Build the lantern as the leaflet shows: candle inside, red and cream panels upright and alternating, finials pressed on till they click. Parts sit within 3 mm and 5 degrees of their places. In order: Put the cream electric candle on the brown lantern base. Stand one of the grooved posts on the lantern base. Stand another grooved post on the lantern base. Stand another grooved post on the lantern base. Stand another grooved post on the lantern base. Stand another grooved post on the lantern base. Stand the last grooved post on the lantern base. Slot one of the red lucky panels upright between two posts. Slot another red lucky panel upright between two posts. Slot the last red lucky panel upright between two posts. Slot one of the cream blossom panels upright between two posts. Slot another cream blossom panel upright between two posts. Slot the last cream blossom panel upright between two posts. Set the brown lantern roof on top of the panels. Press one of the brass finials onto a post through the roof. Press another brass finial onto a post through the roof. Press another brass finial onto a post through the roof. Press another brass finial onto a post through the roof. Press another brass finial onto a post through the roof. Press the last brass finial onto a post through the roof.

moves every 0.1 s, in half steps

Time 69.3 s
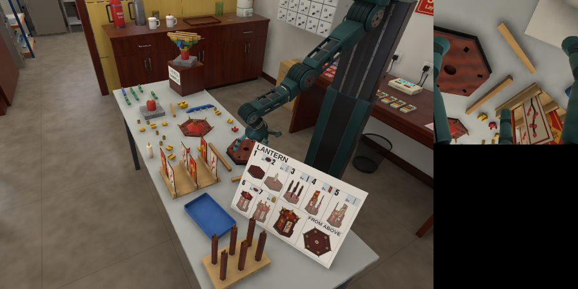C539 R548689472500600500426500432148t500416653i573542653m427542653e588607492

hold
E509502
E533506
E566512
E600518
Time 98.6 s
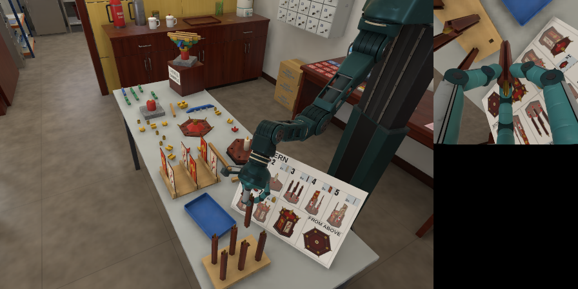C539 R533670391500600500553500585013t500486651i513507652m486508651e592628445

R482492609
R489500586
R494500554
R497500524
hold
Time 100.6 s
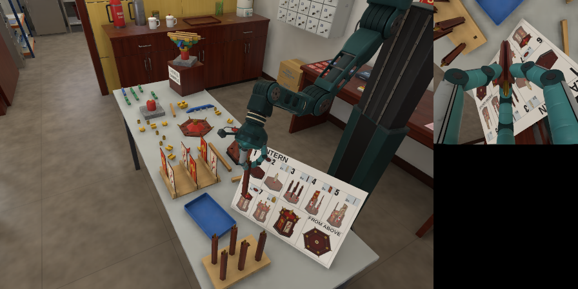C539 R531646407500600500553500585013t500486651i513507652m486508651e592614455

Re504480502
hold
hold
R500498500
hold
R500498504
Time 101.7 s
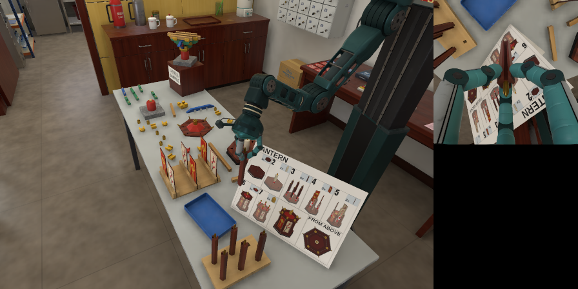C539 R528647421497600500553502585013t500486651i513507652m486508651e593616463

R481512637502498508500
R497516640
R513522637502500498500
R535534629500500494500
R553542622500498492500
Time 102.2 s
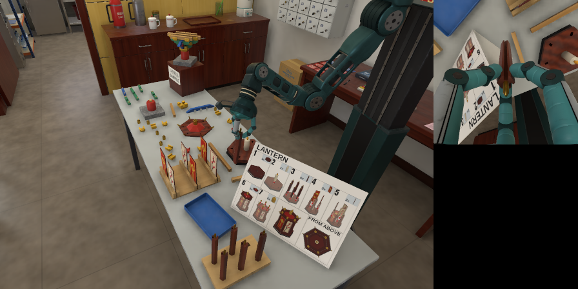C539 R529652456495600500552503586013t500486651i513507652m486508651e599624481

R566550615500498492500
R572554611502500494500
R574556607502502494500
R572556601
R561552586
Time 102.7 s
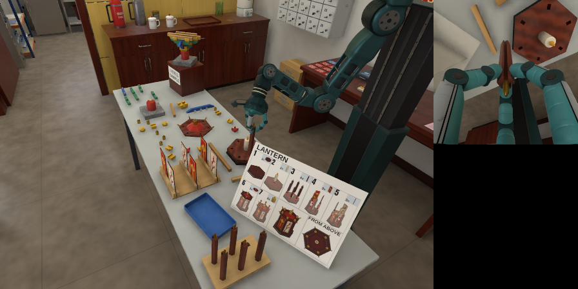C539 R547666484499600500552500586013t500486651i513507652m486508651e617633492

R547550568502502496500
R527542539
R509532514502500498500
R500516502
R500506500
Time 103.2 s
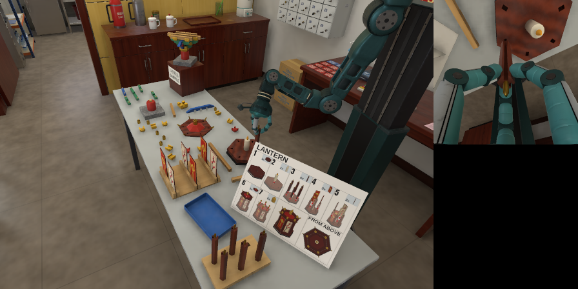C539 R553675494501600501552499585013t500486651i513507652m486508651e624634493

hold
hold
R500500500m528483478
R500502498m528483478
R498506496m528483478
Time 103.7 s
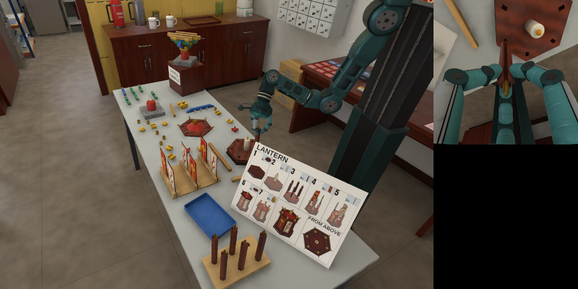C539 R553675494501600501552499585013t500486651i513507652m486508651e624634493

R500508496m528483479
R500510498m527483479
R500510500m528483479
R500510500m528483479
R500512500m528482479
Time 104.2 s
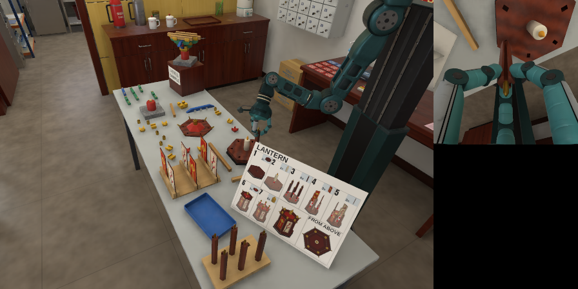C539 R553678493501600501552499585013t500486651i513507652m486508651e625635493

R500512500m527482479
R500510500m527482479
R500510500m527482479
R500510500m527482479
R500510500m527482479
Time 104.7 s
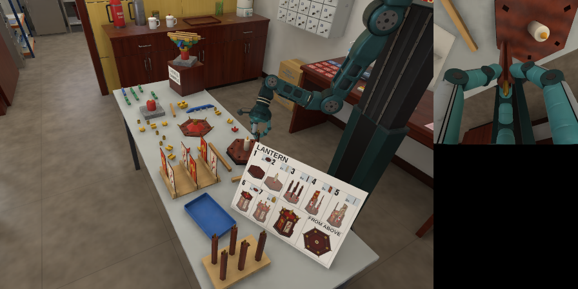C539 R553681493501600501552499585013t500486651i513507652m486508651e625635493

Rm527482479
Rm527482479
Rm527482479
Rm527482479
Rt500516491i479488486m520487486
Rt500505498i494496497m506496497
R500500500t500499500i501500500m499500500
R500498500t500499500
R500494500t500498500i501501500m499501500
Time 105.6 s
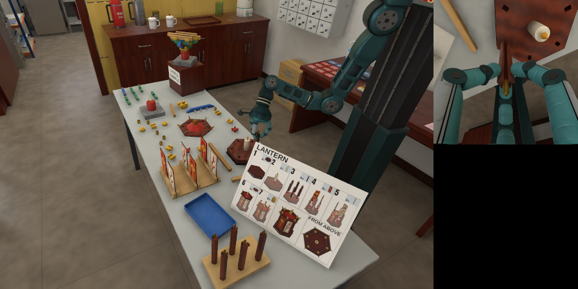C539 R553681493501600501552499585018t500483652i515508652m484509652e625635493

R500480500t500498500i501501500m499501500
R500462500t500494500i506504500m495503500
R498440498t500488500i511506500m490506500
R494432492500502500500t500484500i515508500m486508500
R477442475500510500500t500485500i513508500m487507500
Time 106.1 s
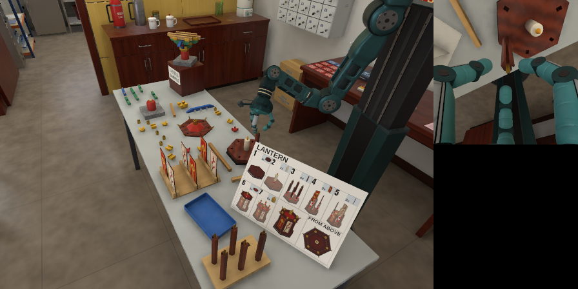C539 R553669492500600501553499585046t500468652i527515652m473516652e623634493

R454458452498518500500
R429468425498528498500
R414472405498534498500
R406474394500538500500
R410478393500540500500
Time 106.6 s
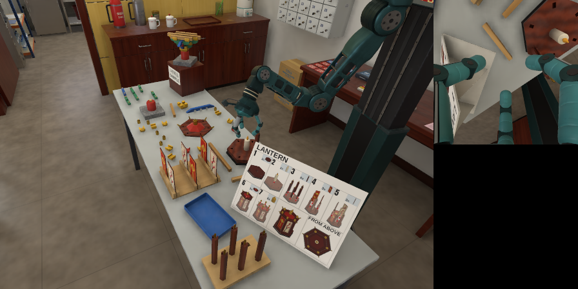C539 R533661470502600500574498567060t500462652i533519652m467519652e608629487

R426486397500538502500
R445496406500532504500
R467502431500522506500
R482502457500514504500
R493502484
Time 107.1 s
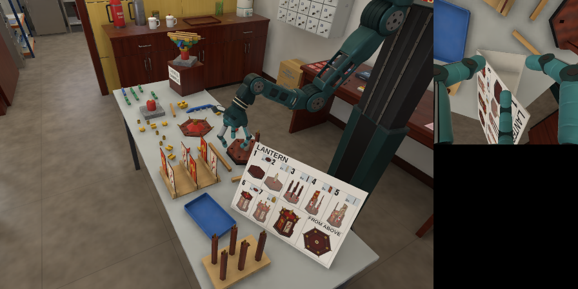C539 R522660452501600500587499549060t500462652i533519652m467519652e598623477

R496502496
hold
hold
B501500501
B506500509
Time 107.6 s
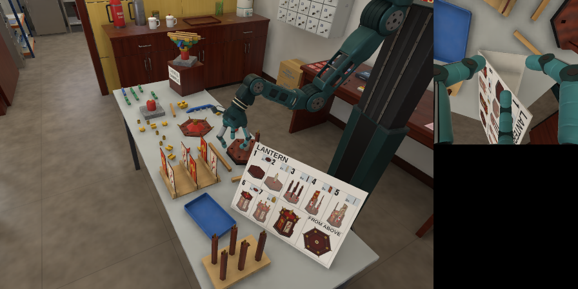C539 R522660452500600500587500549060t500462652i533519652m467519652e598623477

B514500523
R498500498 B524501540
R494504494 B533502554
B541502564
R497504494 B546503571
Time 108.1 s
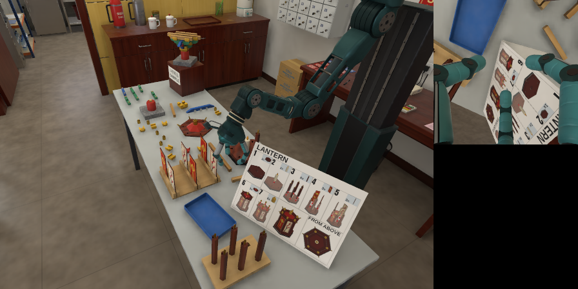C539 R516660423500600500577500563060t500462652i533519652m467519652e588623463

B548503576
B548503577
B545503571
B540503564
B533502553
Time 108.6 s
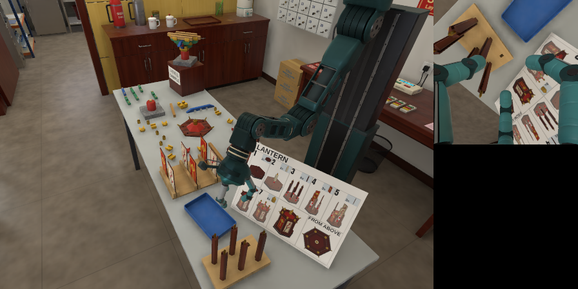C539 R518660380500600500559500581060t500462652i533519652m467519652e577623436

B526501539
B516501523
R502496505
R500496507
hold
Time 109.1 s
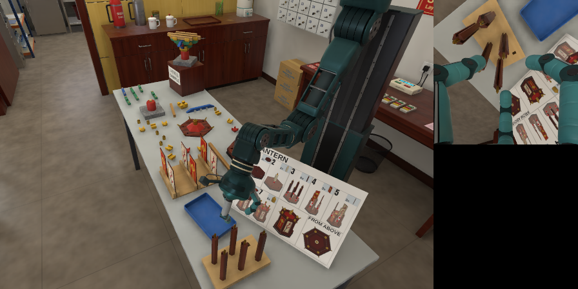C539 R519660370500600500554500584060t500462652i533519652m467519652e575623428

hold
hold
hold
hold
hold
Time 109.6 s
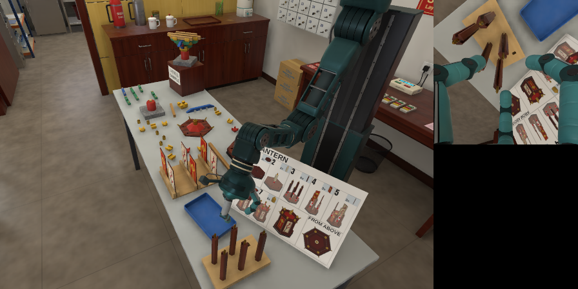C539 R519660370500600500554500584060t500462652i533519652m467519652e575623428

hold
hold
hold
R500512496t500502500i497498500m502499500
R503528495t500508500i492496500m507496500
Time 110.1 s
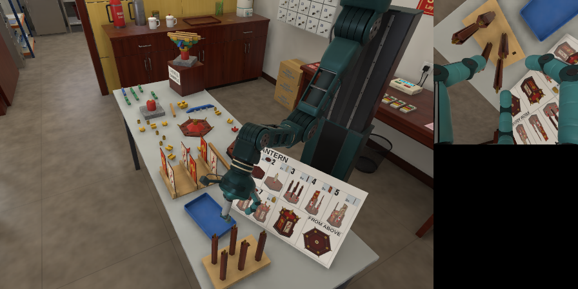C539 R519662370500600500554500584057t500463652i532518652m468519652e575623428

R506554494t500511500i490494500m510494500
R506576494500498500500t500511500i490494500m510494500
R505590496t500511500i489494500m510494500
R503586499t500511500i489494500m510494500
R500564500t500511500i489494500m510494500
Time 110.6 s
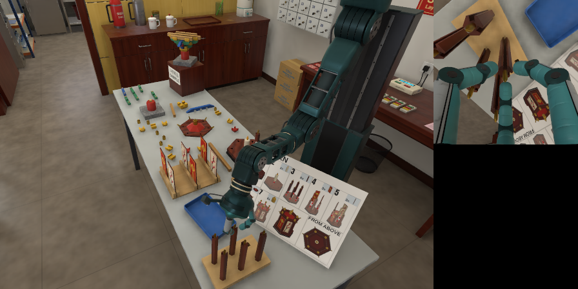C539 R520681369501600501553499585022t500481652i516509653m483510652e577624429

R500542500t500509500i495497499m509495500
R500522500t500499500m502499500
R502514501t500508496i487493493m512493493
Rt500517490i476486484m523487484
Rt500525485i469482476m530483476
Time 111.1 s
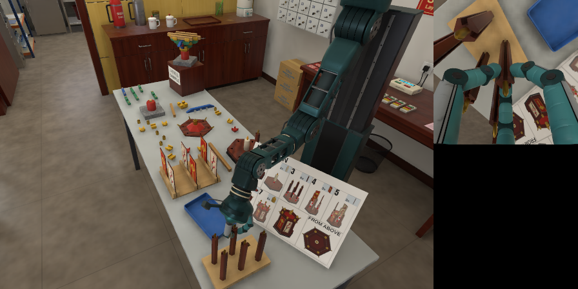C539 R520685369500600500553500585014t500485652i513507652m487508652e577624429

Rm529483477
Rt500523486
Ri470483477m528484478
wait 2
R500484500
R499466502
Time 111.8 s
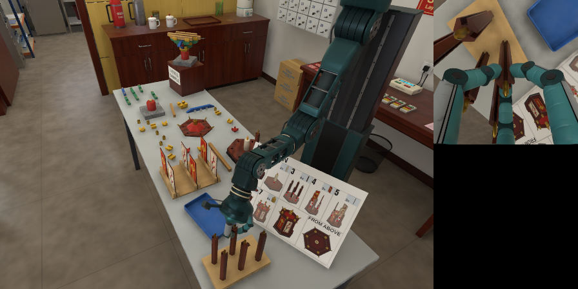C539 R520685369500600500553500585013t500485651i513507652m487508652e577625429

R497450512499504502500
R495446532498508499500
R491450571498516499500
R486458608497522501500
R486474633499528502500
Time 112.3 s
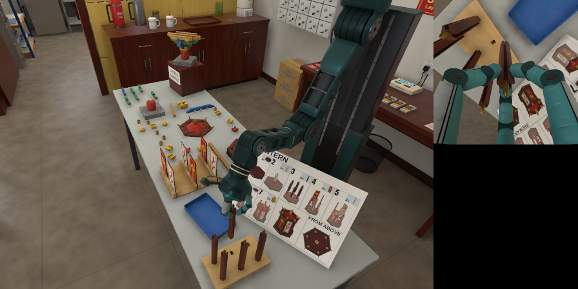C539 R519672382500600498561502579013t500485651i513507652m487508652e580629437

R485484642501530503500
R488488645502532504500
R490488645502532504500
R493488644501532503500
R498492644501534503500
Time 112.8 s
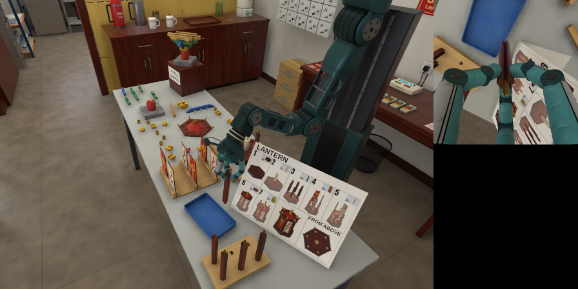C539 R516668418496600498581504559013t500485651i513507652m487508652e590634452

R506496645502534501500
R518502644502534497500
R528506643501536494500
R535508640501536494500
R540510639501534494500
